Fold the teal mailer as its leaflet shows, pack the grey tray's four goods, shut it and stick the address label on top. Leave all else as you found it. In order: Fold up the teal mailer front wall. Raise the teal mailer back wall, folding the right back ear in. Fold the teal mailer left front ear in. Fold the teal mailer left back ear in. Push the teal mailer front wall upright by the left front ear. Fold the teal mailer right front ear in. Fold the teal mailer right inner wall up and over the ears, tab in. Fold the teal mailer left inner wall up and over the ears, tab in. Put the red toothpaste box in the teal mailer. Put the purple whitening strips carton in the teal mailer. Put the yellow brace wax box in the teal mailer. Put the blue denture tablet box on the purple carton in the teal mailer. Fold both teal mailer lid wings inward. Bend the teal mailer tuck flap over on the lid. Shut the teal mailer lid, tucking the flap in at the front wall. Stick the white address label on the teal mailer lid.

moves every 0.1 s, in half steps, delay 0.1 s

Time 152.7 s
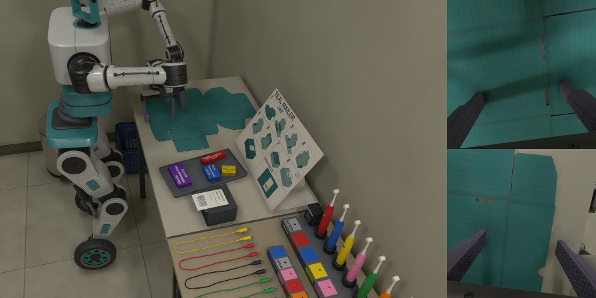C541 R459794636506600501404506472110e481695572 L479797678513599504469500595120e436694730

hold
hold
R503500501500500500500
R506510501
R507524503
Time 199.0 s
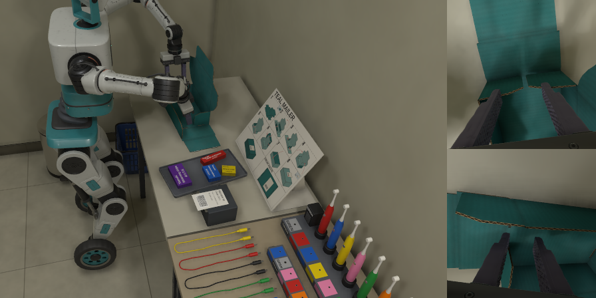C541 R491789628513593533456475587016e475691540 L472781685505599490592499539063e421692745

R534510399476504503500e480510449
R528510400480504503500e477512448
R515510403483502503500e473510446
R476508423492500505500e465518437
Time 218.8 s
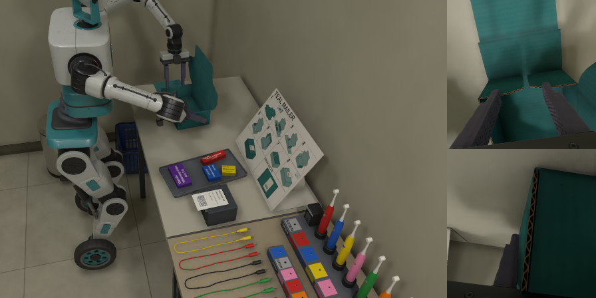C541 R510792639577553535459500591009e479718554 L471779686504599490591500541066e420691746

R502520499505502490497 L494474520501476502504
R502520499505502490497 L494488528499468503500
L491498531498464504504
L491502531498464504500
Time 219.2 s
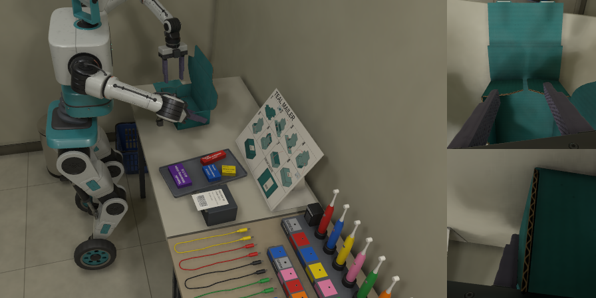C541 R510792639577553535459500591009e479718553 L469775691505599490580502560071e414690749

L491504531499462506500e479494511
L491506531499462506500
L491506531499462503504
L491510531499462503500
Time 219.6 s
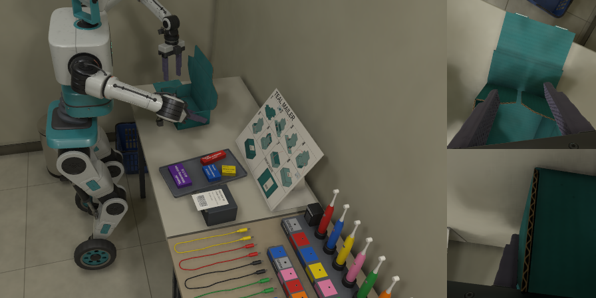C541 R510792639577553535459500591009e479718553 L466775698505599490559505581075e409690752

L495512529499462506500
L495516526499462506500
L495516522500462504503
L495518522500462504500
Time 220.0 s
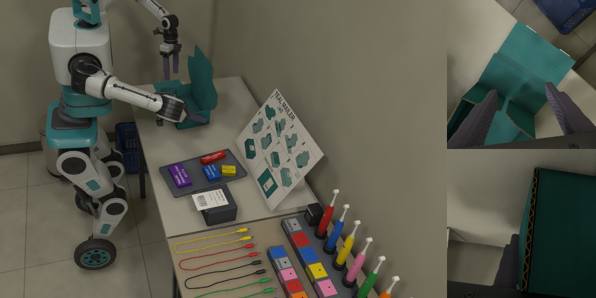C541 R510792639577553535458500591009e479718553 L465778704504600491533507594078e405691754

L497520521500462504500
L497522521499462503500e492500503
L497522521499464503504e492498503
L497522518500464504500e495504503
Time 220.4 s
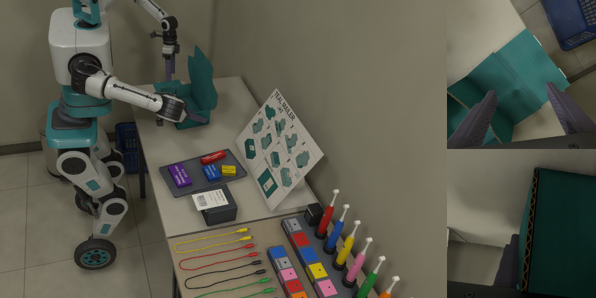C541 R510792639577553535458500591009e479718553 L464782708504600492504508600082e403692755

L497526518500462504500
L497528518500462504500
L497526518500462504503
L498524520499462503500
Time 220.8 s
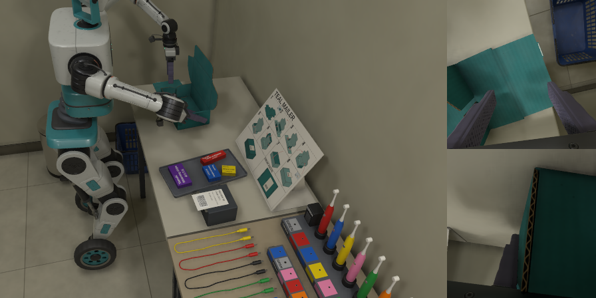C541 R510792639577553535458500591009e479718553 L463788712503600493475507597085e403694756

L497524518501466502500
L499514510501478502500
L501506502
L503502501
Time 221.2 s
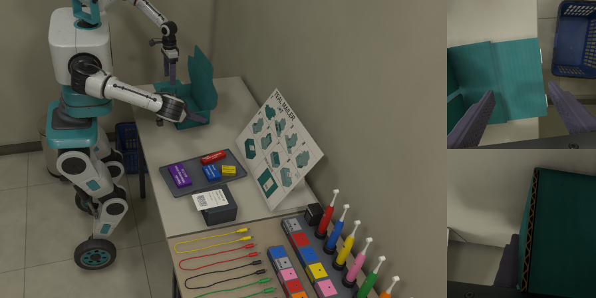C541 R510792639577553535458500591009e479718553 L462791715503600494459507591085e402696756

hold
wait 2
L500500500
L499500498
hold
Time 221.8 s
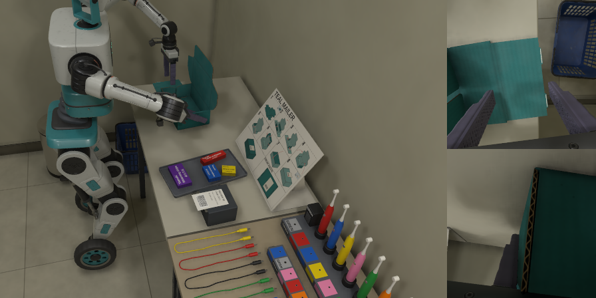C541 R510792639577553535458500591009e479718553 L462790715503600494459507591085e402696756

hold
hold
L500516500
L497532499
R503520498504502491497 L497538499500498500500
